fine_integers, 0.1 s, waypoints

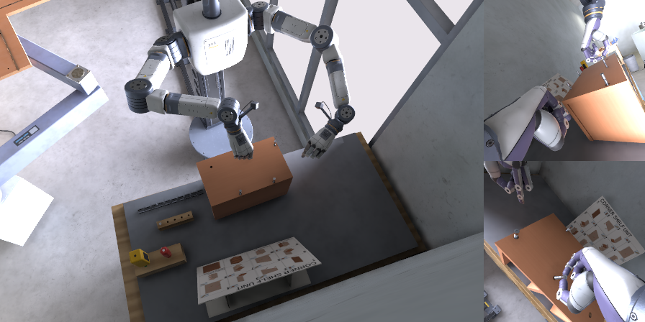R 605 -144 255, -16 -4 -99, 98 10 -16, 0, tips 17 35 107, 19 56 108, 7 43 71, -10 41 63, -21 39 57. L 719 80 221, 12 -55 -83, -33 77 -55, 0, tips 21 -44 80, 18 -48 125, 6 -44 74, -10 -40 66, -22 -38 59. Base. Camera 1126 -419 1412, -38 20 -90, 46 89 0
60501,-14421,25465,-20412,-22597,2038,20,1714,3463,10651,1856,5635,10756,676,4332,7079,-961,4109,6285,-2139,3924,5681,71884,8005,22138,-5517,29383,-9123,0,2136,-4436,8032,1765,-4779,12458,593,-4353,7409,-974,-4025,6580,-2250,-3829,5939,0,0,0

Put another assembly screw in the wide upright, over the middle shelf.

60500,-14422,24766,-20408,-22587,2005,18,1720,3600,10599,1847,5482,10682,670,4333,7072,-968,4102,6362,-2097,3916,5727,71917,8003,22129,-5519,29385,-9125,0,2134,-4450,8039,1732,-4804,12427,593,-4352,7417,-971,-4068,6658,-2210,-3877,5984,3,-3,-10
